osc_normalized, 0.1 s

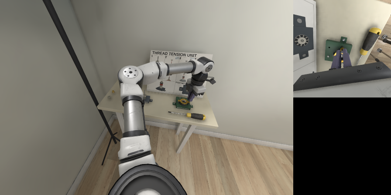R 719 -266 65, 0 0 -100, -97 -25 0, 8. Base. Head 1 42. Camera 253 2 496, 74 2 -67, 2 -100 0

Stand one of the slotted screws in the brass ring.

[0.000, -0.002, -0.008, 0.000, 0.000, 0.000, 1.00, 0.000, 0.000, 0.000, 0.000, 0.000]
